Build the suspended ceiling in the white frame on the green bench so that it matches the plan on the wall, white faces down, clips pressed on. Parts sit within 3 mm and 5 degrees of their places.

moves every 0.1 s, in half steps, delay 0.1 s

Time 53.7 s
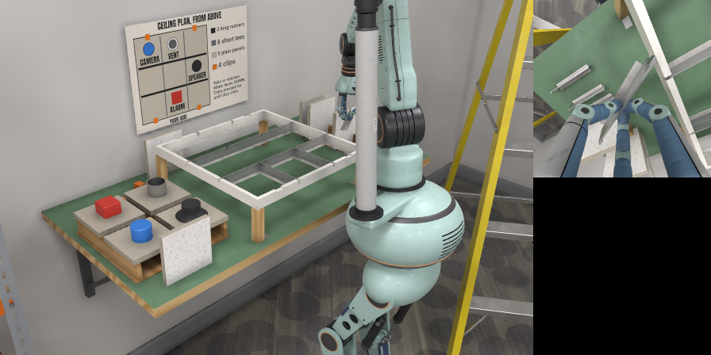C528 R571678701498600497405499530000t500492646i506505644m496505645e582559637

R415482454500468500500
R399486443500464502500
R399494443500466502500
R401498442500466502500
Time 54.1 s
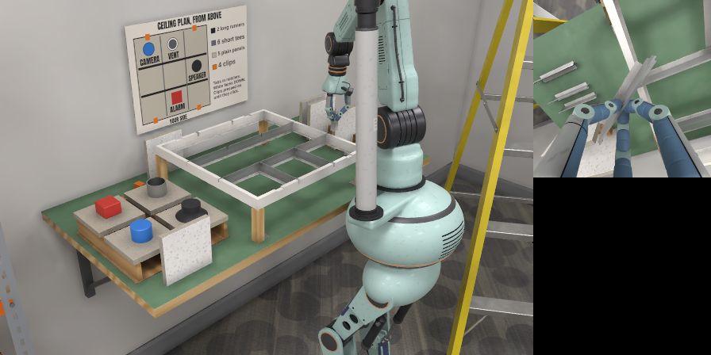C528 R554675692499600498400499510000t500492646i506505644m496505645e579558630

R398502441500464502500
R401504442500466502500
R401504442501466504500
R400502440501466504500
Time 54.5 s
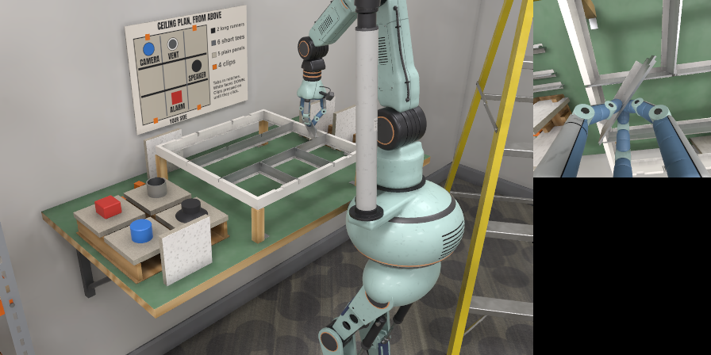C528 R532675679500600499401499484000t500492646i506505644m496505645e575558628

R400502440500466502500
R401500442500466502500
R400496440500466502500
R400490438500466502500
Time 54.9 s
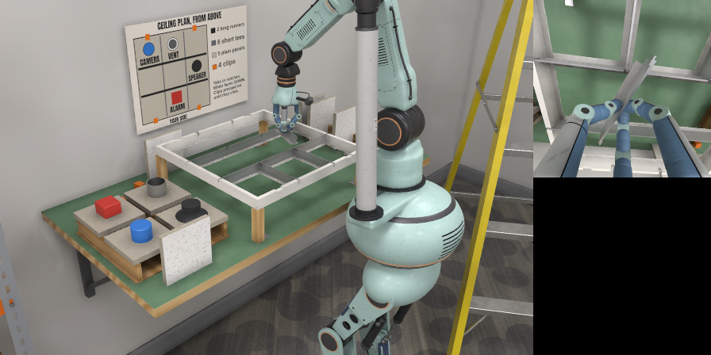C528 R514676667499600500407499462000t500492646i506505644m496505645e569559628

R402486440500468502500
R409488445500470502500
R418494451500474502500
R432506461500478502500
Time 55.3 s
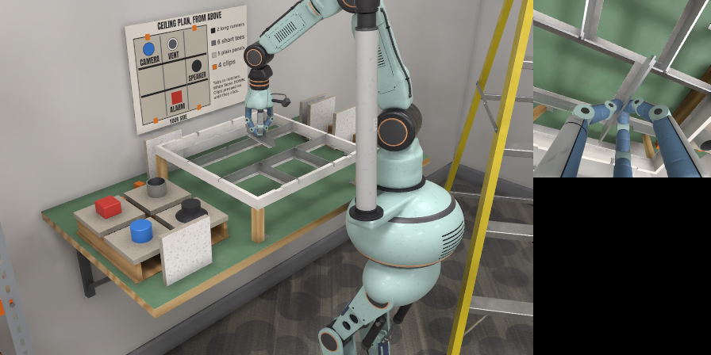C528 R493673654499600501419500441000t500492646i506505644m496505645e560562627

R452518472498484500500
R473528482498492500500
R491530493
R500520498500498502500
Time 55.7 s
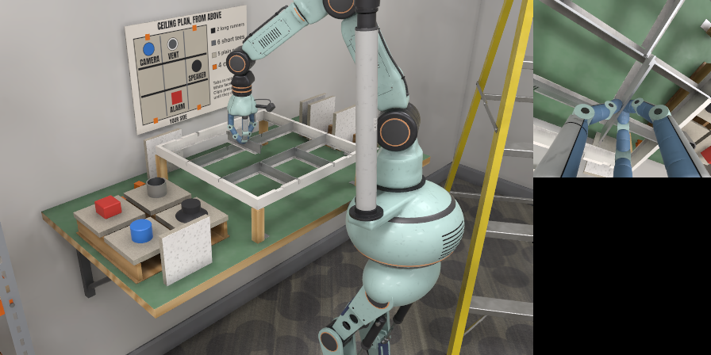C528 R482677647499600500427500432000t500492646i506505644m496505645e551566627

hold
hold
hold
hold
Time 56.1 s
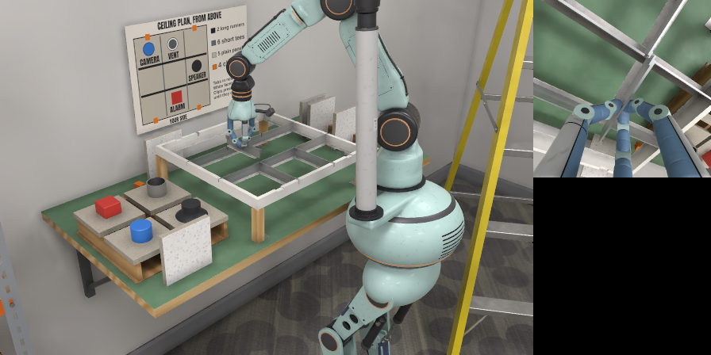C528 R482679647499600500427499431000t500492646i506505644m496505645e551566627

R498504502502502502500
R498510502505502505500
R500512500507502507500
R502512498507500507500
R503508495505500505500
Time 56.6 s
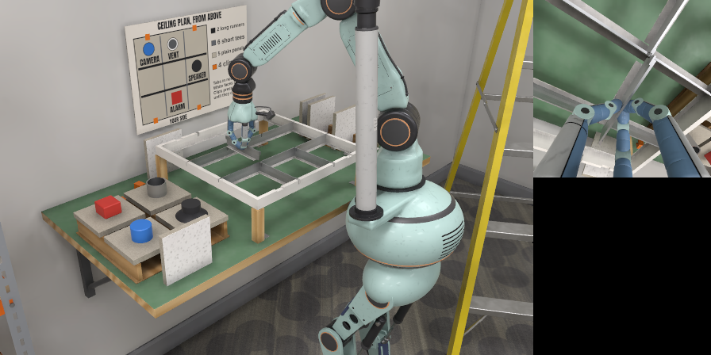C528 R482681647495600504427499432000t500492646i506505644m496505645e551566626

R507506495
R504506497495500495500
R498510502490500490500
R496518503490500492500
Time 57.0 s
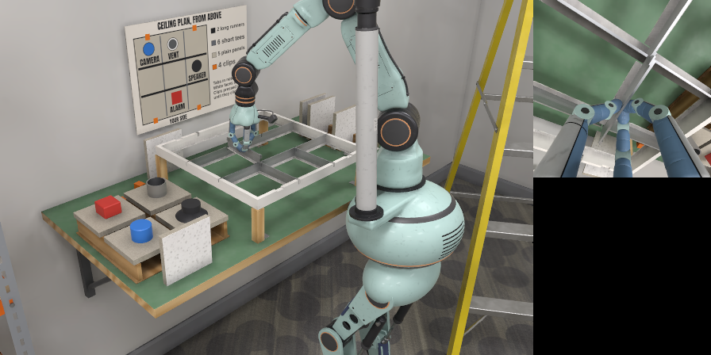C528 R482682647496600503427499432000t500492646i506505644m496505645e550567627

R496522503493500495500
R498522502
R498520500
R500518500
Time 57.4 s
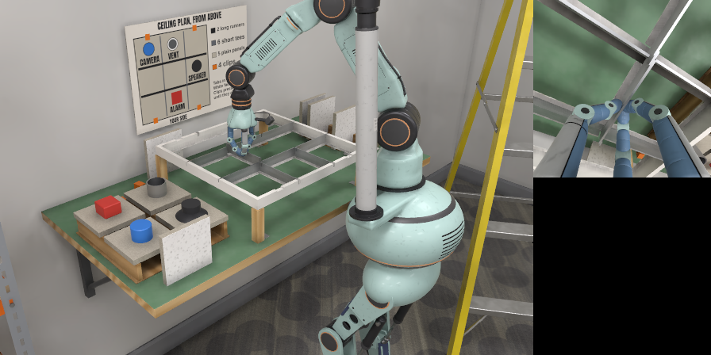C528 R482687647500600499427499432000t500492646i506505644m496505645e546569629

R500514500
R500508500
hold
hold
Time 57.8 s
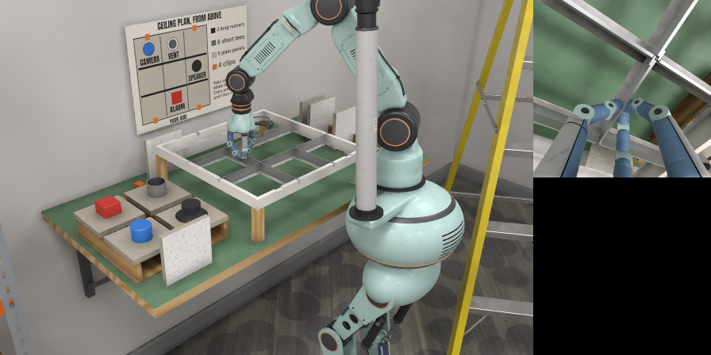C528 R482689647499600499427499432000t500492646i506505644m496505645e545570629

Rt500516491i482489487m519488486
R500500500t500501500i499500500m501500500
R500498500t500498500i502501500m498501500
R500492500t500496499i503502499m497502499
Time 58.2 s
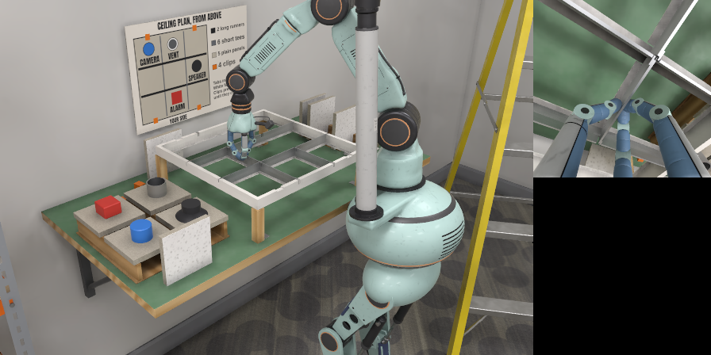C528 R482689647499600499427499432001t500491647i507506645m495506646e545570629

R500474500t500490499i509504500m490505499
R504458501t500483499i513506501m485507500
R516458507500504500500t500487501m486506501
R531466515500510500500t500494501i508504501m491503501
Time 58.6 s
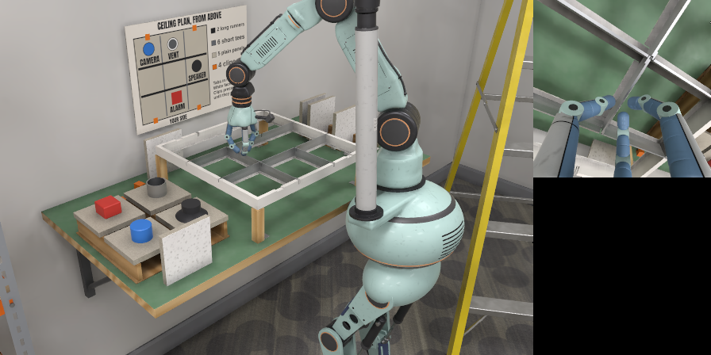C528 R483682648499600499426499433030t500475646i518511646m482512646e550567628

R555480527500518500500
R576490538500524500500
R591496545498528500500
R597502546498530498500
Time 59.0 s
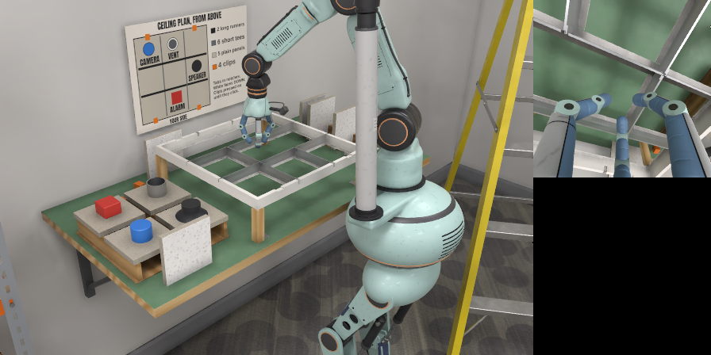C528 R496679654498600499417498444035t500474647i522513646m478513646e558563628

R602504547500532498500
R600504549502532498500
R602504549500534498500
R602504549500534498500
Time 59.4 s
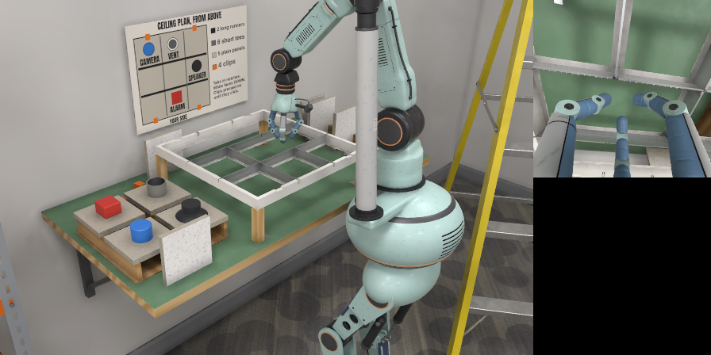C528 R520680667498600498405498469036t500474647i522513646m478513646e571559627

R602502549502534498500
R600502549502536498500
R602502551502536498500
R602500551499536496500
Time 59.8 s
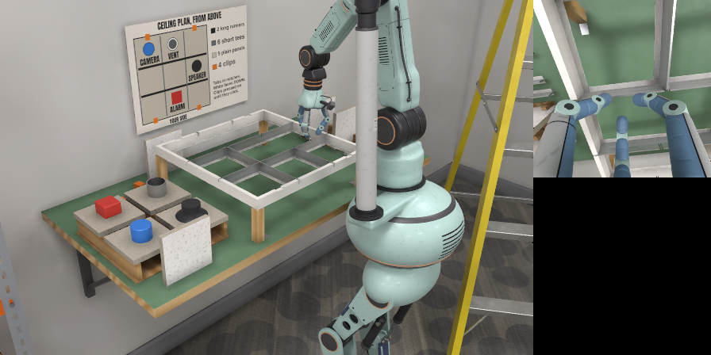C528 R540680676498600499400498492036t500474647i522513646m478513646e577557627

R600500551499536496500
R600504551502536498500
R600514551502538498500
R600524549501538496500
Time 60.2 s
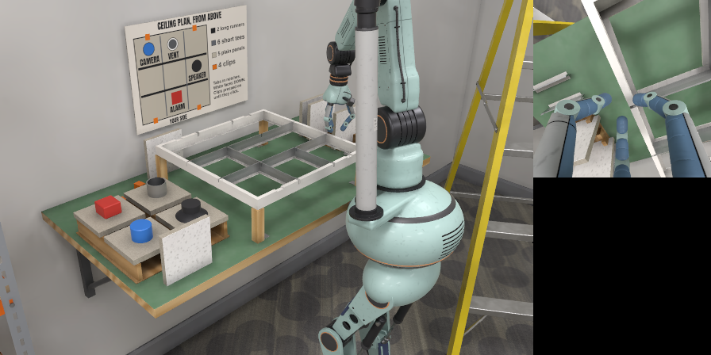C528 R562681688498600499402498519036t500474647i522513646m478513646e581557629

R598532548501538496500
R595538546502536498500
R595544546502538498500
R593548545501536496500
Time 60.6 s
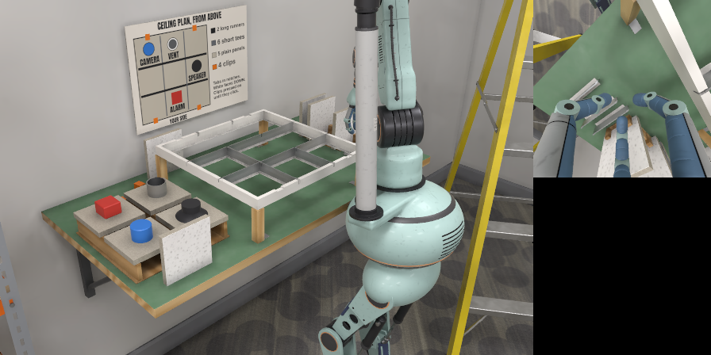C528 R586689699498600499413499549036t500474647i522513646m478513646e585561643

R591552543501536496500
R584554540502534498500
R571552532502528498500
R555548525502522498500
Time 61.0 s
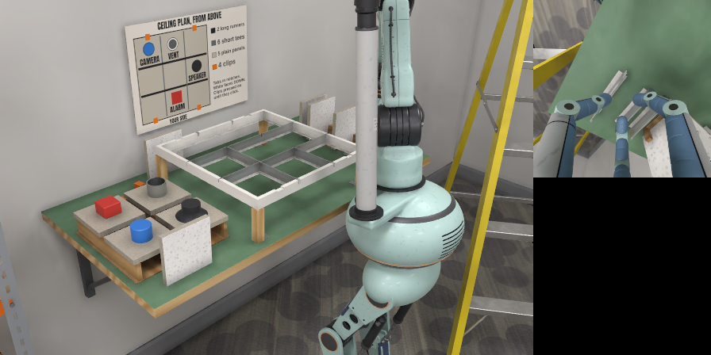C528 R603701707499600499427499569036t500474647i522513646m478513646e592568658

R531542517502514498500
R513536506
R504522501
R500508500500500500500
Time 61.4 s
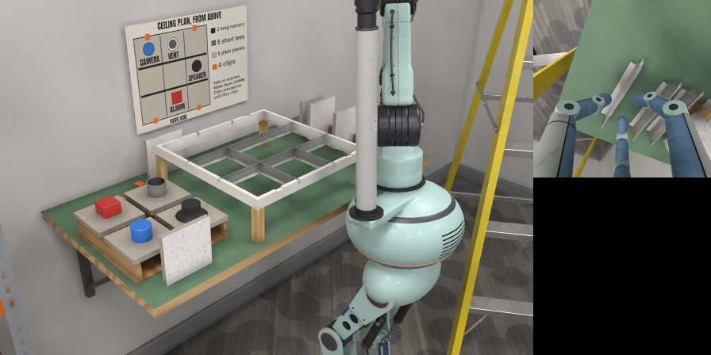C528 R608708710499600500432500573036t500474647i522513646m478513646e595572664

hold
hold
hold
R501492508t500505500i497498500m504498500
R504488513502500500500
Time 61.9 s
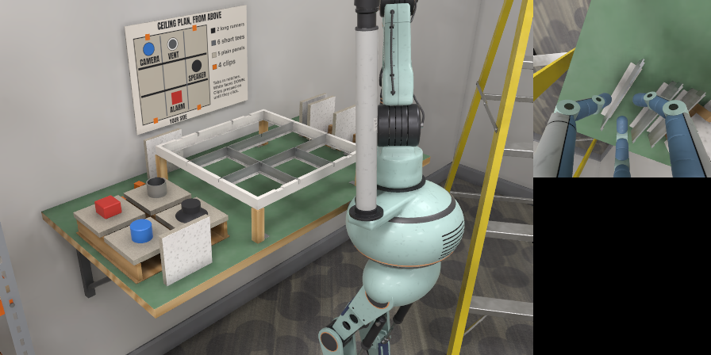C528 R608708710499600500432500573035t500474647i522513646m478513646e595573664

R504498510t500505500i497498500m504498500
R500514502t500505500i497498500m504498500
R500526500t500505500i497498500m504498500
R502532500t500505500i497498500m504498500
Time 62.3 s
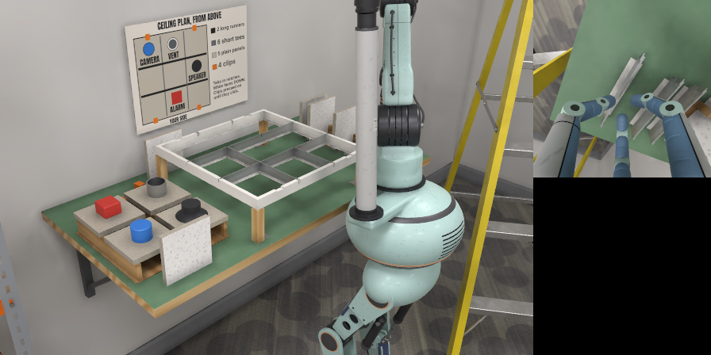C528 R608709712499600501432499573023t500482647i518511646m483510647e595574666

R502532498t500505500i496498500m504497500
R500526498t500505500i496498500m504497500
R500518498t500505500i496498500m504497500
R500510500t500505500i496498500m504498500
